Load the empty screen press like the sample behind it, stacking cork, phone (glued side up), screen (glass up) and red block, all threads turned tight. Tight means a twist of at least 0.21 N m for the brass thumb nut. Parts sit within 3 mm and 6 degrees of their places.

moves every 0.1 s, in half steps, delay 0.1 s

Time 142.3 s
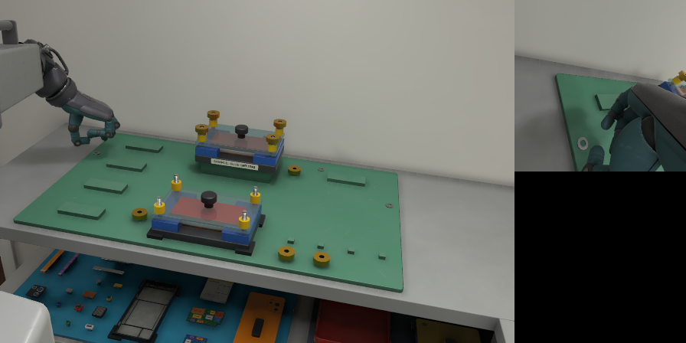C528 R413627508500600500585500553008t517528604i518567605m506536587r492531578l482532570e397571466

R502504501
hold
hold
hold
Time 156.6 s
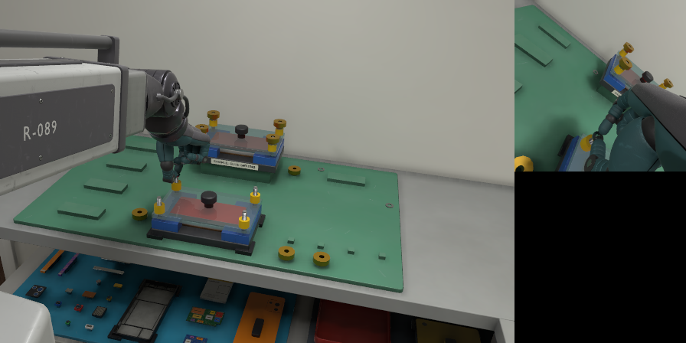C528 R466616455500600500530500595000t518536604i519558604m507532573r492529567l483531559e456559404

hold
hold
Rt500502499i501497498
R499502502t500501500i500499500r500500499l501500500
Rt500499500i500501500r500500501l500500501
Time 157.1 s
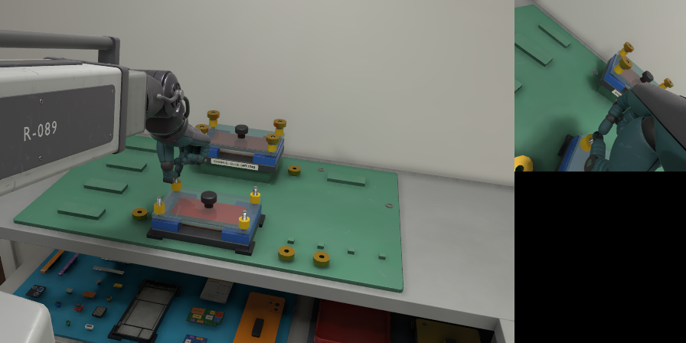C528 R466616455500600500530500595000t518536605i519558604m507532573r492529567l483531559e456559404

Rr499500500l500500501
R502500501t500498500i500502500r500500499l500500501
R506498502t500496500i499505501m500501506r500500503l500500504
R525488505t500493500i499507501m500502509r500502505
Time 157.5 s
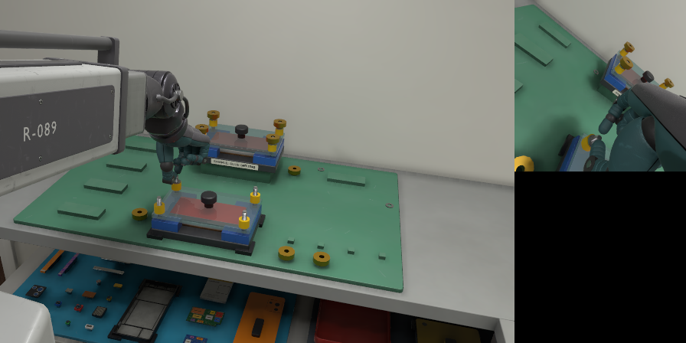C528 R466616455500600500530500595000t518535604i519559604m507532573r492529568l483531559e456559404

R550480506i499507501m499503509r500502506l500499506
R584482509i499504500m499503507r500502506l500500505
R612488514m500502505l500500505
R628494517r500501503
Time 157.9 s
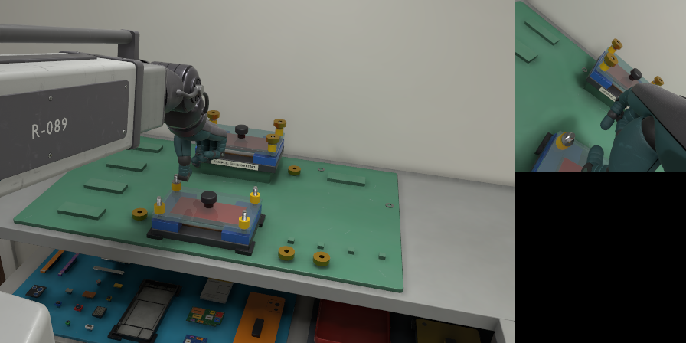C528 R476613456500600500530500595008t518528604i518567605m506535583r492530574l482530565e464557405

R630496517l500502504
R629498516l500501502
R628500517l500501502
R628508517
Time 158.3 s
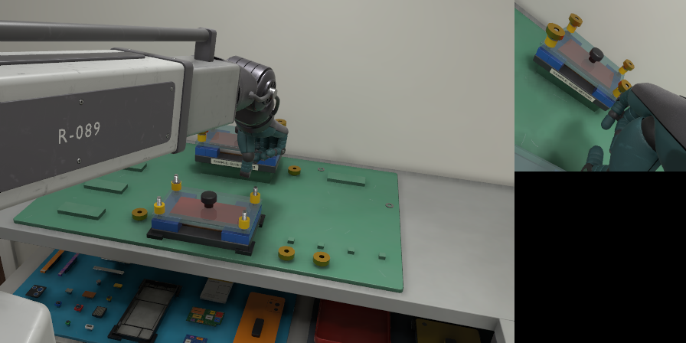C528 R503612460500600500530500595009t518528604i518568605m507536586r492532578l482532569e487556410

R627516515
R624526515
R623532516
R623536516
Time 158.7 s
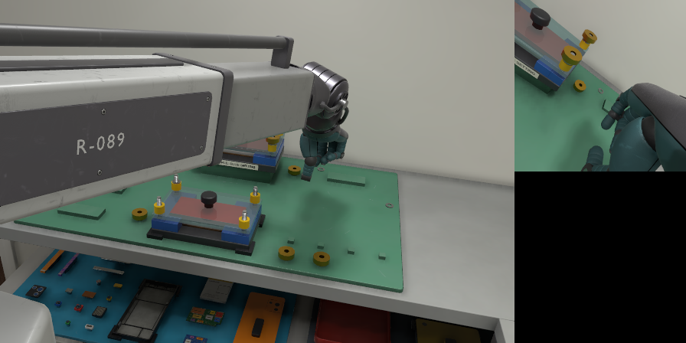C528 R527614462500600500530500595009t518528605i518568605m507536586r492532578l482532570e512559415

R619534515500500500500
R607530513
R593528512
R573524510
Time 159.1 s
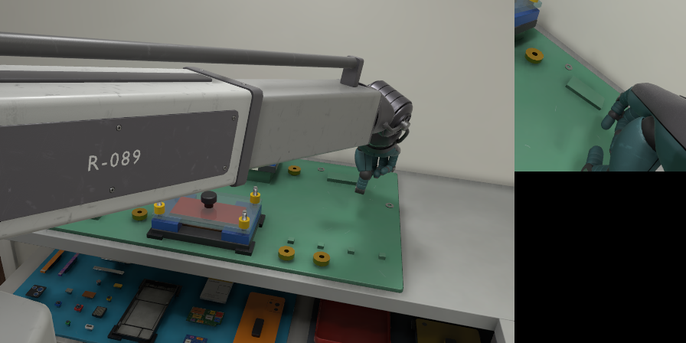C528 R555622466499600500529501596009t518528605i518568605m507536586r492532578l482532570e535566420

R557522507
R536518504
R519516503
R506508502
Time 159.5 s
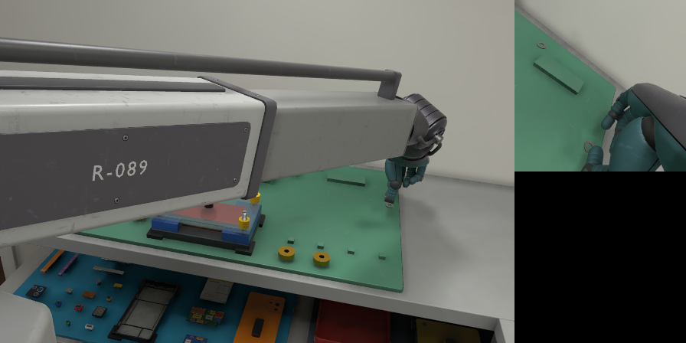C528 R568627467499600500530500596009t518528605i518568605m507536586r492532578l482532570e547571422

R502502501
hold
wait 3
R497500503
R496498502
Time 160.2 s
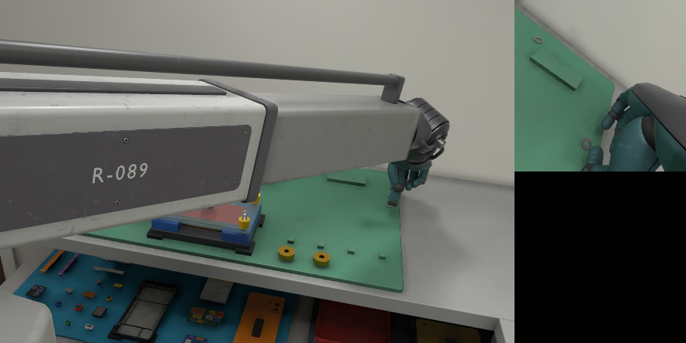C528 R569628468500600500530500595009t518528605i518568605m507536586r492532578l482532570e548572422

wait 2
R499500502
hold
R499508502
R500522500
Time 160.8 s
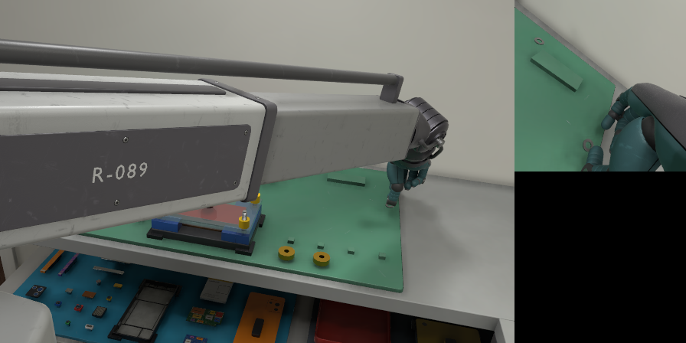C528 R569628468500600500530500595009t518528605i518568605m507536586r492532578l482532570e548572422

R500526500
R498522499
R498516499
R500510500
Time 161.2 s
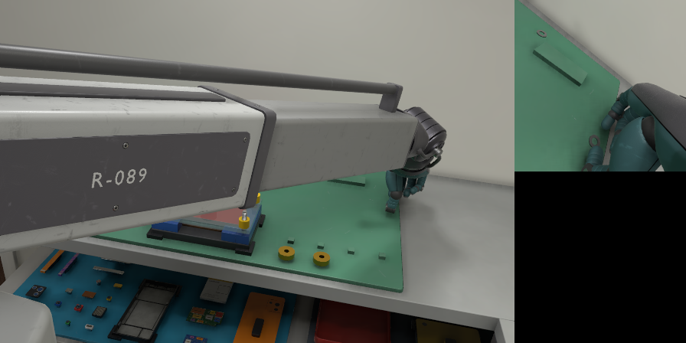C528 R569632467500600500530500596009t518528605i518568605m507536586r492532578l482532570e548576422

R499504502
R499502502
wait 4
R499504502i500500501
hold
R499502502
hold
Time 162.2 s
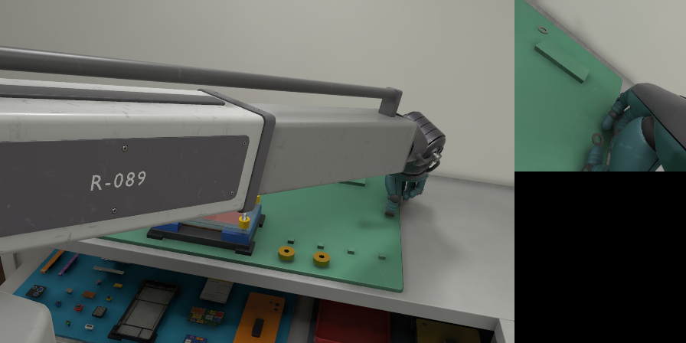C528 R569634467500600500530500595009t518528605i518567605m507536586r492532578l482532570e548577422

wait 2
Rt500504499i500497500
Rt500505500i501495500
Rt500505500
Rt500503500i501495499
Ri501495499
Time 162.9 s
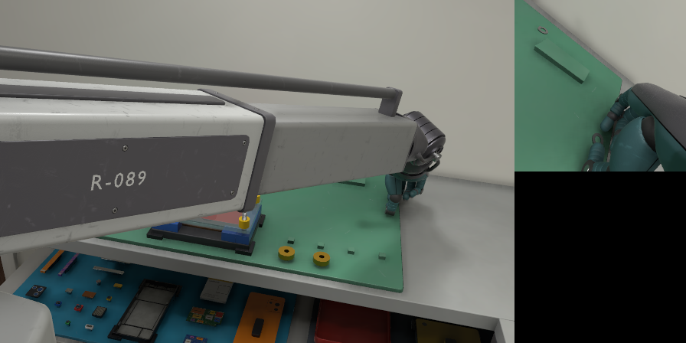C528 R569634468500600500530500595003t518532604i518564605m507536586r492532578l482532570e548577422

Rt500501500i500495499
Rt500502500i500496499
Rt500503500i500496499
Ri500498500
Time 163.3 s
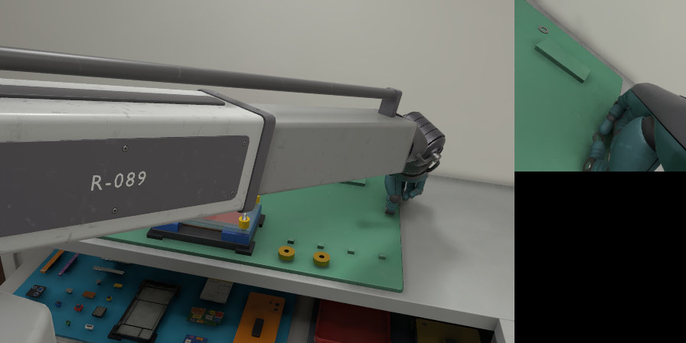C528 R569634467500600500530500595000t518534604i519558604m507536586r492532578l482532570e548577422

Rt500501499i500498499
Rt500503497i501496497m500498496r500499496l501500497
Rl502499496
R500498500t500504497i501495497m500498496r500499496
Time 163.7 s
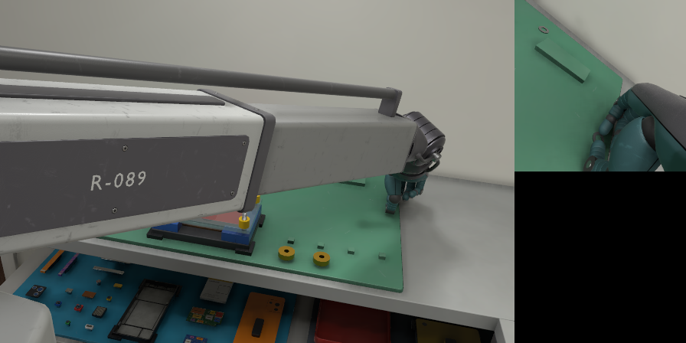C528 R569634467500600500530500595000t518535604i519558604m507536585r492531577l482532569e548577422

R500490500t500504498m500498496r500499496l501499496
R499482502m500498496r500499496l501499496
R499480502t500502498i501496498m500499496r500499496l501500497
R499486502r500499496
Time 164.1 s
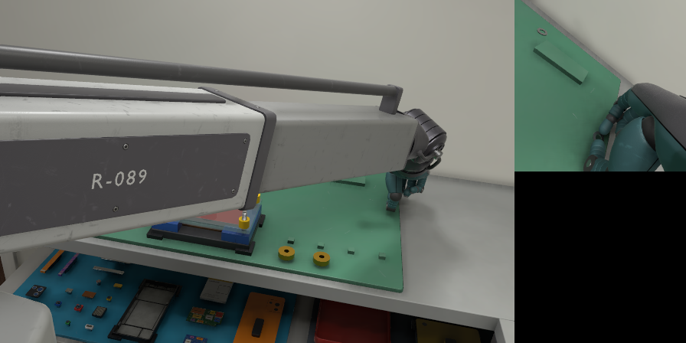C528 R569633467500600500530500595000t518535605i519559604m507533581r492530573l483531564e548575422

Rm500501498l500501500
R499498502t499502498m500501500l500501501
Rr499500499
hold
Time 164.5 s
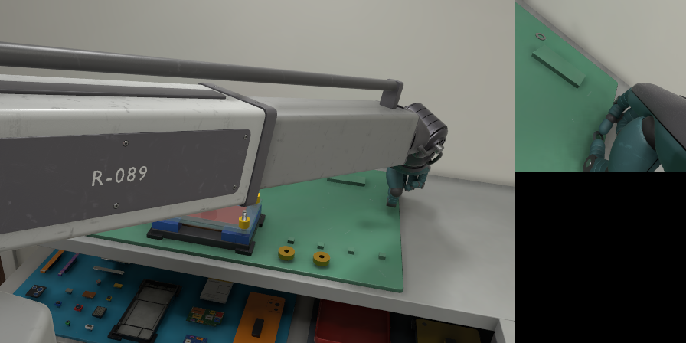C528 R569630467500600500530500595000t518535604i519559604m507533577r492529570l483531562e548574422

R483494496
R456484486
R425476477
R397470469
